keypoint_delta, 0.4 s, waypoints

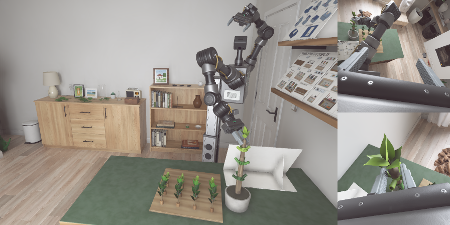R 381 445 966, 42 62 -66, -84 0 -54, 31. L 465 -146 1557, -60 59 -54, -79 -35 50, 110. Base. Camera 1627, 0 29 96, 100 -1 0

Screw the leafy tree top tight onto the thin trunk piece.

R458501430550500657623499611 L502500498500500500500501500 B500500500
